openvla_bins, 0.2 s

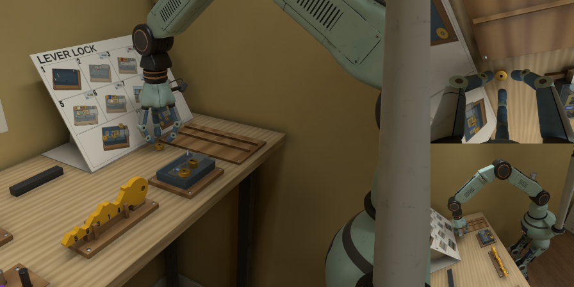R -148 -20 999, 0 91 42, 30 40 -87, 37, tips 0 -26 146, 23 13 147, -23 13 147. Base. Camera 442, 0 -91 -42

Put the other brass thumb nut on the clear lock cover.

127 138 133 127 127 128 66 128 128 128 128 128 128 128 128 128 128 128 128
